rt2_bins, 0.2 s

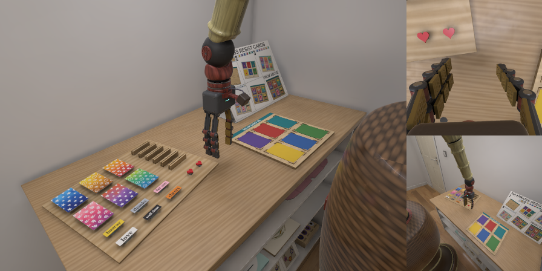R 542 -67 85, 0 -1 -100, 6 -100 1, 70. Base. Camera 118 435 489, 61 -62 -49, -73 -68 -5

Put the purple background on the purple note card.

0 142 165 128 128 128 131 120 128 128 128
